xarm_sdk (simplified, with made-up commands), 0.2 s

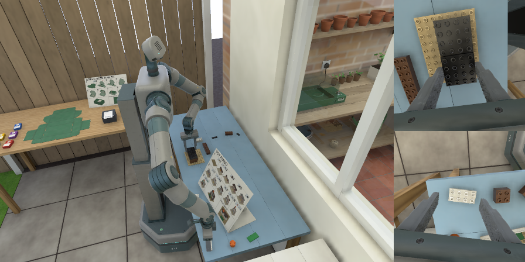R 268 -640 57, 0 0 -100, 7 100 0, 82. L 216 117 63, 0 0 -100, -99 -17 0, 63. Base. Camera 238 -1368 1358, 2 80 -60, 99 -7 -7
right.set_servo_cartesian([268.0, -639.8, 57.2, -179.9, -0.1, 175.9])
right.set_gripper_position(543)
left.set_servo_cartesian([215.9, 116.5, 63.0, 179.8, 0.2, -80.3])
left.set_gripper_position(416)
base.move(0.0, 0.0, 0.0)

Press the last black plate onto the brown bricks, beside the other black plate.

right.set_servo_cartesian([268.0, -639.6, 57.4, -179.9, -0.1, 175.9])
left.set_servo_cartesian([215.9, 116.3, 62.3, 179.7, 0.3, -80.3])
left.set_gripper_position(489)
